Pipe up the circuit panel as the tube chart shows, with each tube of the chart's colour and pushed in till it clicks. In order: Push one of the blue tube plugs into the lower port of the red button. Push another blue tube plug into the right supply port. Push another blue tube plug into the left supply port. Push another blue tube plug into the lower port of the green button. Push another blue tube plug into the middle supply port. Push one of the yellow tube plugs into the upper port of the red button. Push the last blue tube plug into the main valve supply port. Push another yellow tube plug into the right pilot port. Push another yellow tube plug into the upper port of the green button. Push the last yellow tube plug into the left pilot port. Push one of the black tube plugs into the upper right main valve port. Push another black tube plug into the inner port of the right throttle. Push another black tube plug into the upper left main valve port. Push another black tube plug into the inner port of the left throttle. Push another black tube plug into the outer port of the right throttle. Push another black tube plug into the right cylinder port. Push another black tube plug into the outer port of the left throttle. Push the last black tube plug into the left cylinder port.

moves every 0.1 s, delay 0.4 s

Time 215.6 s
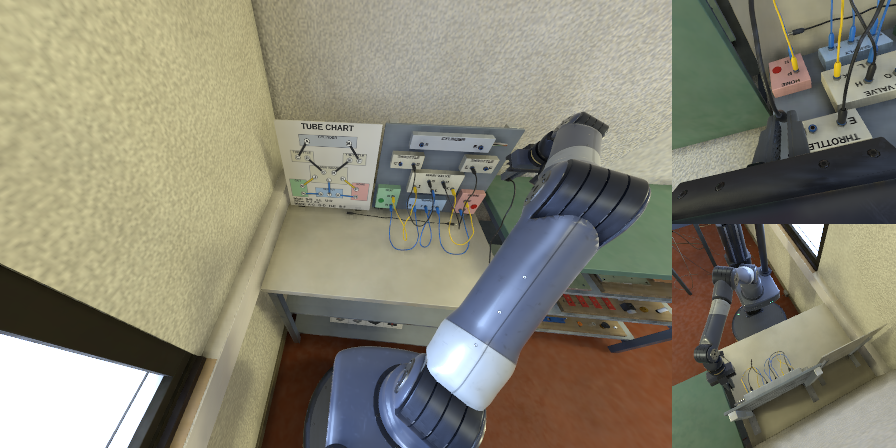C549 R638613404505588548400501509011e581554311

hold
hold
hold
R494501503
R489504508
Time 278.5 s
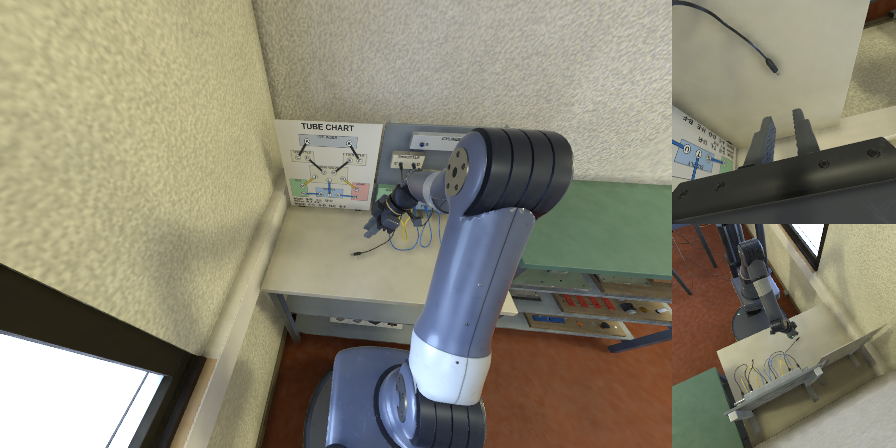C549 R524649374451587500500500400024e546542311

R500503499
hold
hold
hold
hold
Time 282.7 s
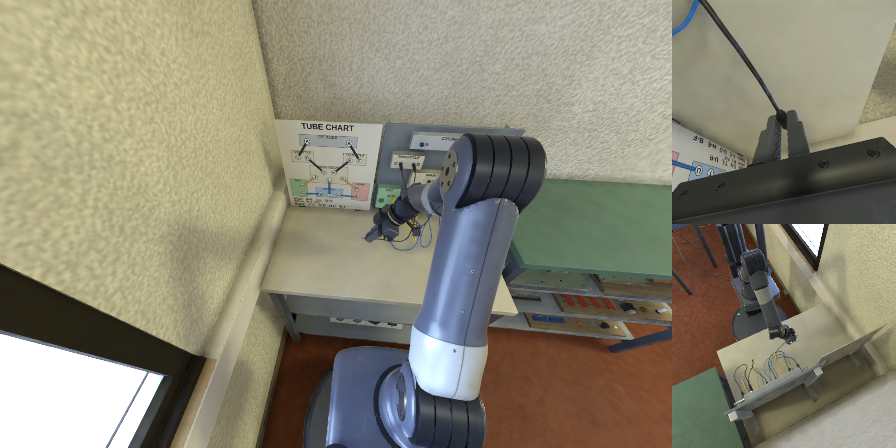C549 R530655377450586509483500401011e549544314

R531448520500529500500
R531449522501528500500
R531450526501527500500
R531452528500526500500
R531457530500527500500
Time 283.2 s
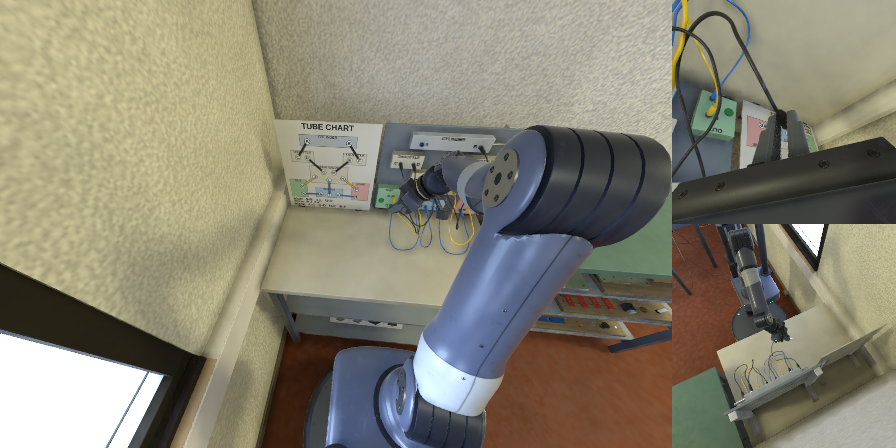C549 R547625385462586533434500425011e550533294

R532465529501528500500
R531478527501528500500
R530489524501526500500
R523498518501520500500
R515501511500513500500
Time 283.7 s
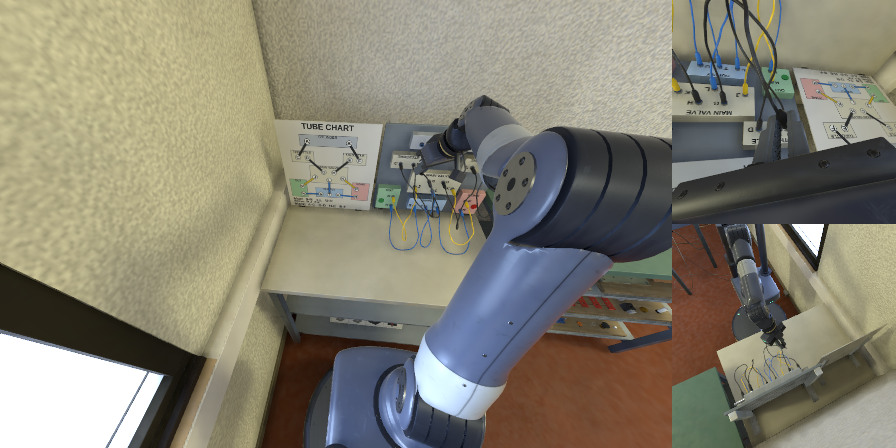C549 R564599399483586548406500467011e550532291

R507500505500507500500
hold
hold
hold
hold
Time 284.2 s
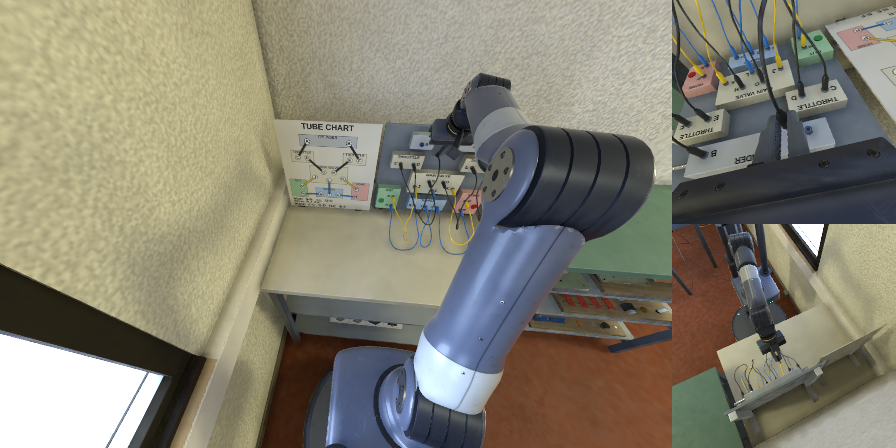C549 R577594410504586551400500507011e552536299

hold
hold
R500500499
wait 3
R494502503
R489504508
R485507512
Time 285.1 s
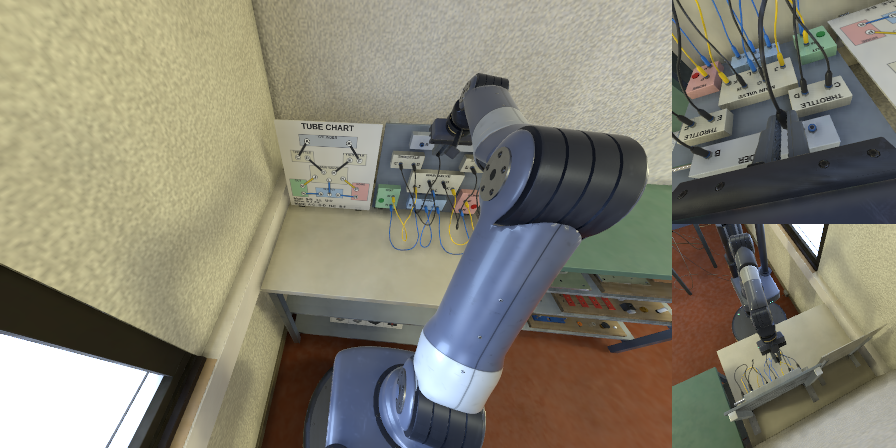C549 R578594411505586551400500509011e552536300

R484508514
R488505513
R495502511
R499500510
R500499509
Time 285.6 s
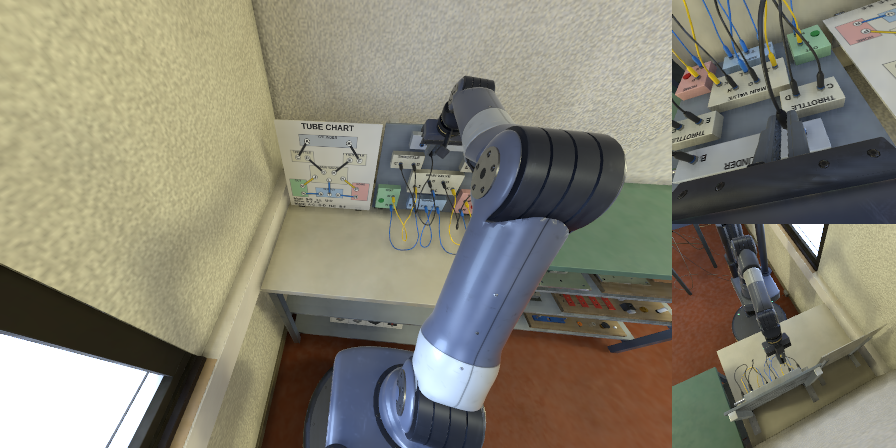C549 R573596415505586551400500509011e551537302

R501499508
R502499508
R502500509
R501499511
R501499512
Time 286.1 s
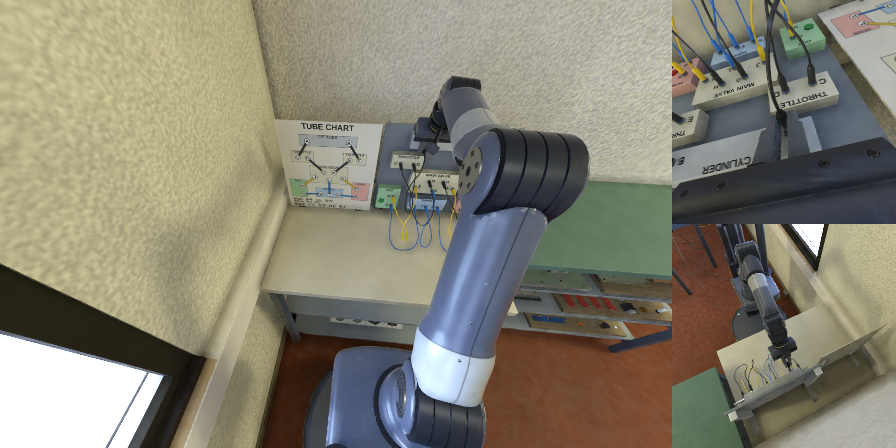C549 R570597421505586551400500509011e550540308

R501499512
R501499509
hold
hold
R500499502
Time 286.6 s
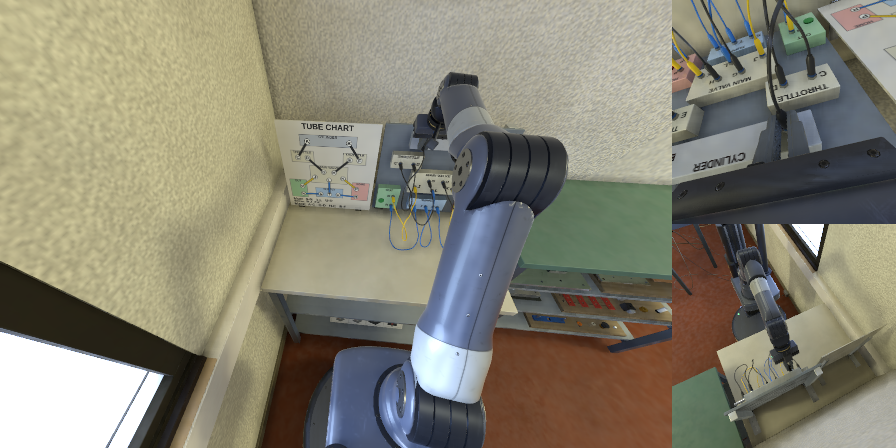C548 R571597425505587549400500509011e551544313

R500499496
R500499495
hold
hold
hold
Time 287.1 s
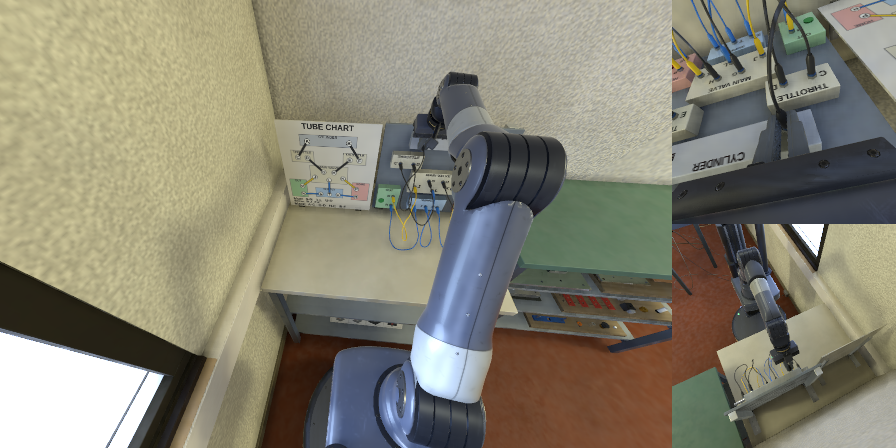C549 R571597425505586550400500509011e551544313

R500499496500500500513
hold
hold
hold
hold
R500499498
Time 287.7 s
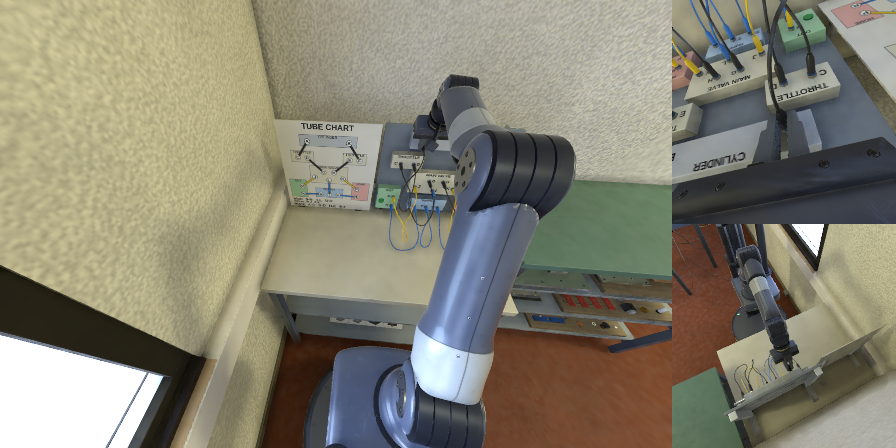C549 R571597424505585552400500509011e551542311

hold
R500496497
R500490494
R499483485
R498477476499500500506
